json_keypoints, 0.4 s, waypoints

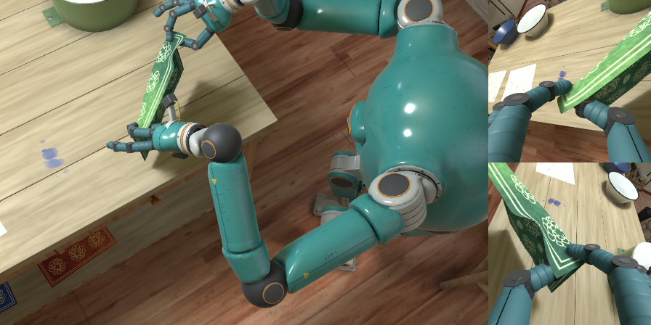R 623 -5 1116, 68 38 -63, 70 -58 41, 21, tips 0 -3 142, 12 4 141, -12 66 146. L 633 227 1111, 77 -21 -60, -56 -68 -47, 22, tips 0 3 142, 12 -5 144, -12 -66 146. Camera 390 662 2124, 2 -38 -92, -97 -22 7
{"right": {"points": [541.7, -49.7, 1191.9, 608.7, 7.3, 1107.7, 637.5, -16.5, 1124.4], "thumb": [0.0, -3.1, 141.5], "index": [11.5, 4.2, 141.2], "middle": [-11.5, 65.8, 146.3]}, "left": {"points": [541.1, 252.0, 1183.8, 621.9, 212.9, 1101.5, 645.0, 241.4, 1121.1], "thumb": [0.0, 3.0, 142.3], "index": [11.5, -5.3, 143.9], "middle": [-11.5, -66.0, 146.4]}}

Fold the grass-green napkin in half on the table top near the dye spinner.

{"right": {"points": [541.4, -53.7, 1188.0, 613.6, 0.1, 1107.6, 632.1, -15.4, 1118.1], "thumb": [0.0, 1.1, 139.6], "index": [11.5, -5.8, 135.4], "middle": [-11.5, 65.5, 146.4]}, "left": {"points": [541.2, 247.8, 1184.7, 622.6, 211.3, 1102.2, 643.7, 237.0, 1120.3], "thumb": [0.0, 1.6, 141.7], "index": [11.5, -1.6, 142.5], "middle": [-11.5, -65.5, 147.1]}}
